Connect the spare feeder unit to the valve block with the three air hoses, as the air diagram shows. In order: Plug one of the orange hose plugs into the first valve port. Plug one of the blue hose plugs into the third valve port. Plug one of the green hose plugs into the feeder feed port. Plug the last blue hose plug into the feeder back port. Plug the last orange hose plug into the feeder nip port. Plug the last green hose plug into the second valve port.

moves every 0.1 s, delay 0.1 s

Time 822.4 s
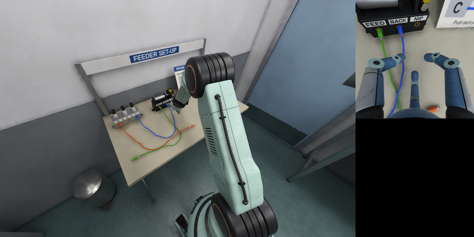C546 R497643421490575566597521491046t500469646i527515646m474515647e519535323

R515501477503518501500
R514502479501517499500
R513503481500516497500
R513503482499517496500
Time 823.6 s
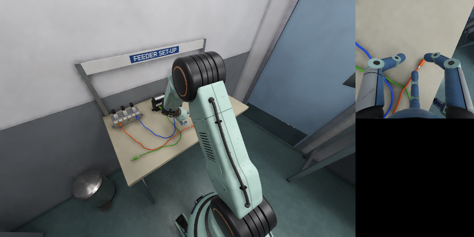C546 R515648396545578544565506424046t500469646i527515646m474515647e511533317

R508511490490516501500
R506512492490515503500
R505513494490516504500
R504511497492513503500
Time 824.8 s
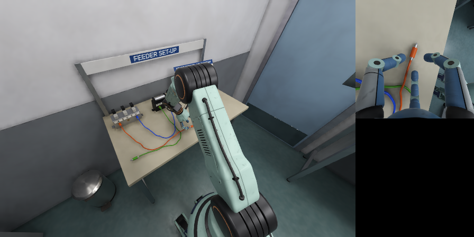C546 R521658392548587508535489407043t500471646i526515646m475514647e512543328

R509518503t500505500i496498500m505498500
R504513502500499500500t500505500i496498500m505498500
R501508501500499500500m504498500
R500506500t500505500i496498500m501497501
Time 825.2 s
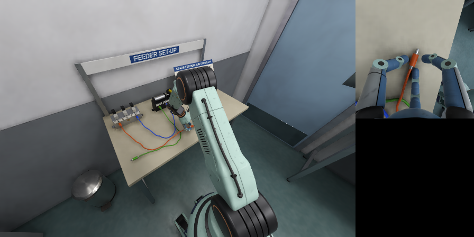C546 R524664393548587509538489408029t500477646i521512646m484512645e513546331

Rt500504500i496498500m500497502
R500505499t500504500i496498500
Rt500504501i496498501m500497502
R500505499t500503501i496498501m500497502
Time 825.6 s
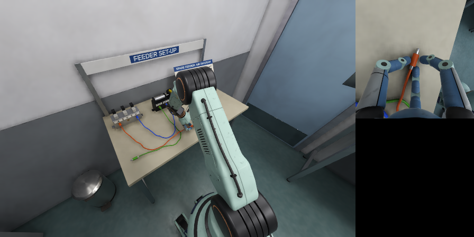C546 R524665393548587510538490408019t500482646i517510646m489509645e513547331

R500505499t500498500i496497500m496499501
R500506499i495497499
R500507499i494496499
R500506499t500498501
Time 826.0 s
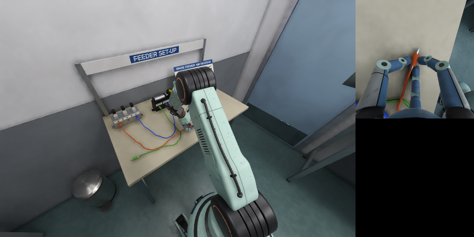C546 R524665393548587510538490408015t500483645i513508647m490509645e513547331

Rt500502499i494496496m502496499
Rt500514494i481489486m516488490
Rt500524486i470482473m527481477
Rt500527484i468480470m529480473
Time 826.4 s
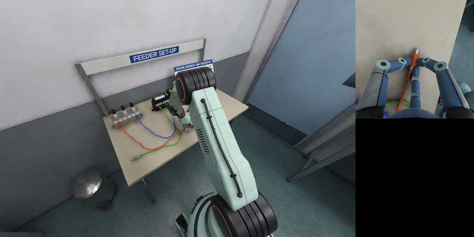C546 R524665393548587510538490408009t500483644i507507644m492508644e513547331

R500502498i472480473
R500498498
R500493499
R500488500500499499500t500524486i476481476m525482477
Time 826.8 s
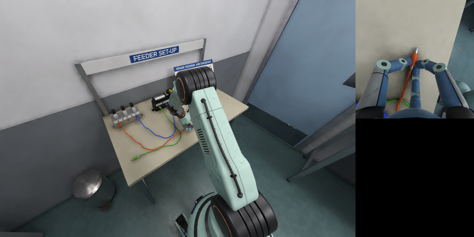C546 R524665392548587510538490408006t500484644i504507643m493507643e513546331

R500487500502496498500t500519491i482485484m519486485
R499489501504493498500t500518491
R498488503506489497500
R497486505509485497500t500519490
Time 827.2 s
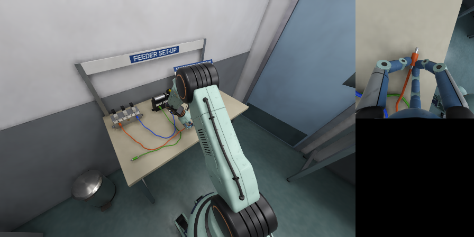C546 R524659393549585517545492411007t500484645i504507643m493507643e513543328

R496486507510484498500
R495487510509483499500
R494489514508483500500
R493491516508483501500
